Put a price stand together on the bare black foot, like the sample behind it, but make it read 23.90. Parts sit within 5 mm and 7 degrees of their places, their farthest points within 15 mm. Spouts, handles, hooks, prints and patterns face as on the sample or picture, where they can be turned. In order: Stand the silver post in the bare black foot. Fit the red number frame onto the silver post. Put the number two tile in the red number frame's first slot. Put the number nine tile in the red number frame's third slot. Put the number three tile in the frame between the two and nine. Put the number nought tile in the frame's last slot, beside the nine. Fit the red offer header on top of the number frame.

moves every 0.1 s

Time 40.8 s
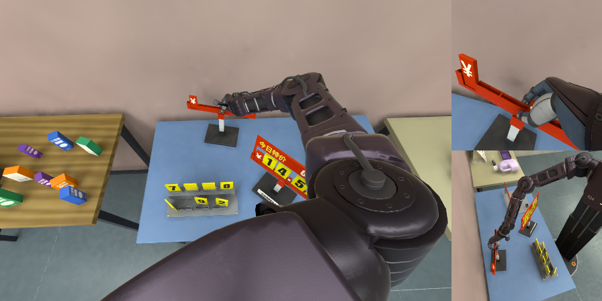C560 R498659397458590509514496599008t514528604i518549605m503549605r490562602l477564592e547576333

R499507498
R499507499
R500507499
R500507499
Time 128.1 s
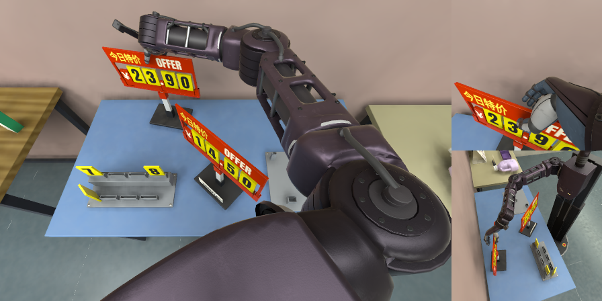C560 R440594397446583514521497598030t508518604i518560605m503560605r490558602l477560592e521555338

hold
hold
R500490498e501492501
R500479498e501486502
R499466498e501482502
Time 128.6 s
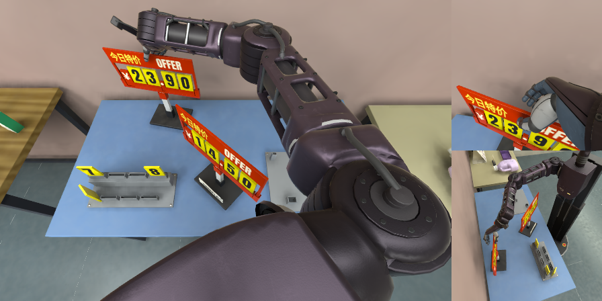C560 R440591397446583514521497598029t508519604i518560605m503560605r490558602l477560592e521553339

R499462496e500483502
R497465489e503484501
R496475481
R495486478
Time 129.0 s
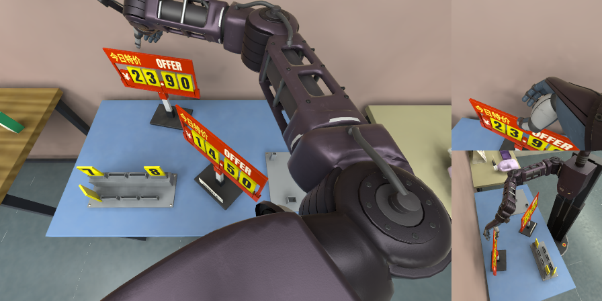C560 R439578393446583514521497598029t508519604i518560605m503560605r490558602l477560592e522547339

R495492481
R497497488
hold
hold
